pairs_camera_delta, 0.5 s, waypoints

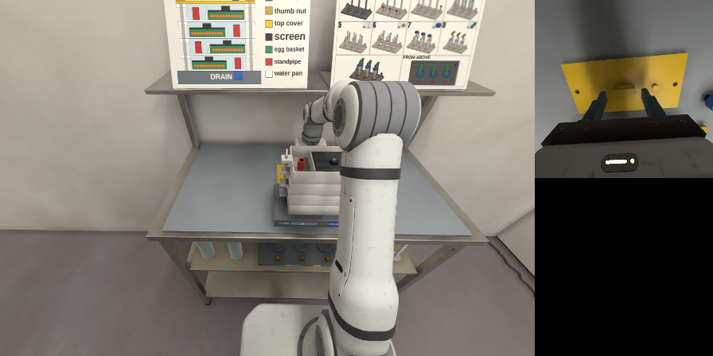R 157 -47 800, 0 73 68, 100 1 -1, 62. Base. Head 1 43. Camera 572, 0 -73 -68

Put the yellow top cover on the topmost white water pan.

position x=+1 y=+19 z=+19 | base forward=+0 left=+0 turn_left=+0.0 | head pan=-0.3 tilt=+0.0
